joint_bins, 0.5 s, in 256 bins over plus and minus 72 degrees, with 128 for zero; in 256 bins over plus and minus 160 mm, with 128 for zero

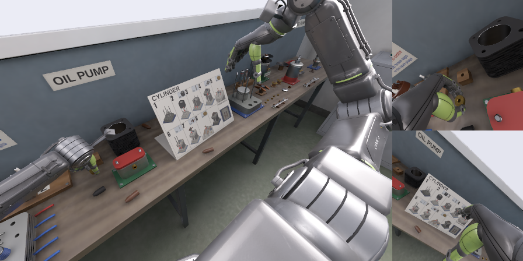R joints 5 88 40 105 91 -98 14, 363 -471 371, 0 0 -100, 100 0 0, 96, tips 15 -12 123, 21 106 124, 4 106 125, -13 107 122, -28 104 102. L joints 76 16 -87 83 40 -83 86, 583 43 68, 0 0 -100, -96 -28 0, 20, tips 15 -28 125, 24 -62 126, 6 -64 125, -9 -41 57, -21 -40 52. Torso joints 398. Base. Head -39 43. Camera 87 -55 572, 56 -46 -68, -63 -77 0

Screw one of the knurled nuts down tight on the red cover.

128 128 128 128 128 128 128 255 128 128 128 128 128 128 128 128 128 128 128 128 128 128 128 134 116 131 136 133 115 129 14 128 128 128 128 128 128 128 128 128 127 127 128 127 127 127 128 128 128 128 128 128
